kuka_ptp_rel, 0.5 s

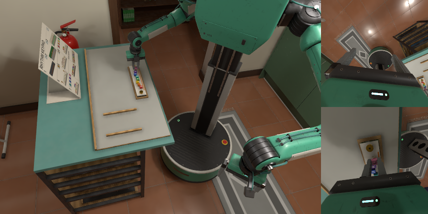R joints -49 7 37 115 32 -77 106, 100 -513 66, 0 0 -100, -69 72 0, 18. L joints 57 41 -61 93 65 -95 44, 630 246 303, 0 1 -100, 0 -100 0, 110. Torso joints 888. Base. Camera 1039 115 1063, -57 -26 -78, -48 87 6

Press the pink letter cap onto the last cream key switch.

R: PTP_REL {A1 0.98, A2 1.21, A3 -0.37, A4 -1.61, A5 0.46, A6 -1.86, A7 0.21}
R: GRIP(8.8)
